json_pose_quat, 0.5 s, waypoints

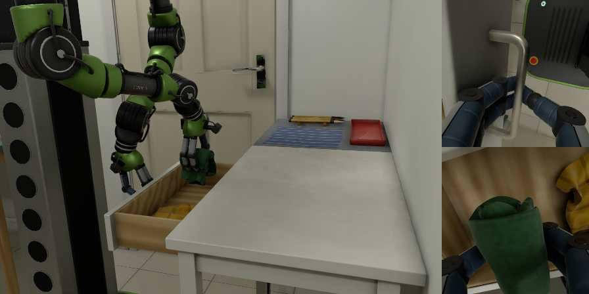R 239 154 805, 0 -1 -100, -17 -99 1, 25, tips 0 -20 145, 12 20 147, -12 24 146. L 99 71 722, 34 0 -94, -94 -1 -34, 0, tips 0 7 144, 12 1 145, -12 1 144. Base. Camera 659 -854 1154, -31 91 -27, 95 32 -4
{"right": {"position": [0.239, 0.154, 0.805], "rotation": [0.003, 0.996, -0.086, 0.000], "gripper": 0.025, "thumb": [0.000, -0.020, 0.145], "index": [0.012, 0.020, 0.147], "middle": [-0.012, 0.024, 0.146]}, "left": {"position": [0.099, 0.071, 0.722], "rotation": [0.120, -0.699, 0.694, -0.124], "gripper": 0.000, "thumb": [0.000, 0.007, 0.144], "index": [0.012, 0.001, 0.145], "middle": [-0.012, 0.001, 0.144]}, "base": [0.000, 0.000, 0.000]}

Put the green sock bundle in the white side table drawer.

{"right": {"position": [0.237, 0.175, 0.722], "rotation": [0.003, 0.996, -0.088, 0.000], "gripper": 0.023, "thumb": [0.000, -0.019, 0.145], "index": [0.012, 0.017, 0.146]}, "left": {"position": [0.098, 0.071, 0.726], "rotation": [0.119, -0.700, 0.694, -0.123], "thumb": [0.000, -0.013, 0.132], "index": [0.012, 0.016, 0.137], "middle": [-0.012, 0.020, 0.131]}}
